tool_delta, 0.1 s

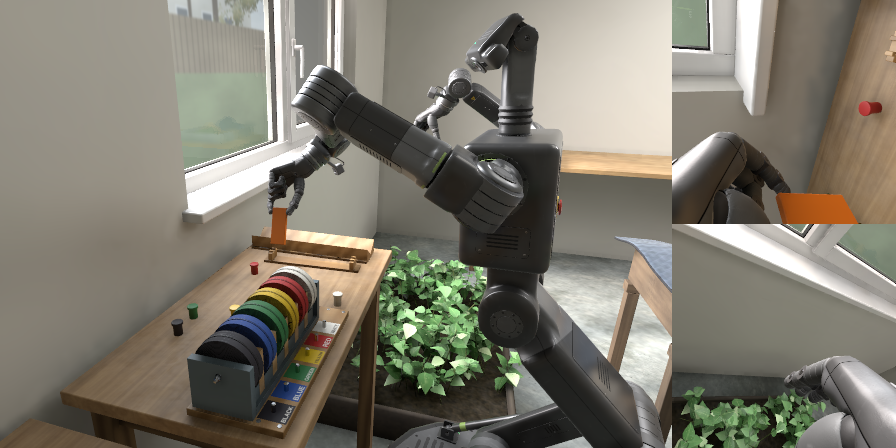R 298 230 1480, 0 100 0, -62 1 78, 96, tips 15 -12 123, 21 106 124, 4 106 125, -13 107 122, -28 104 102. L -136 328 1045, -22 74 -64, 90 -10 -42, 24, tips 15 -18 124, 15 -68 125, 6 -45 63, -10 -43 56, -22 -42 51. Base. Camera 534, 0 33 94, 100 -1 0

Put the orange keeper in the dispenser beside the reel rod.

R501502501 L501497501500500500485t501488498i502511497m500501500r500501500l500500500 B485497520
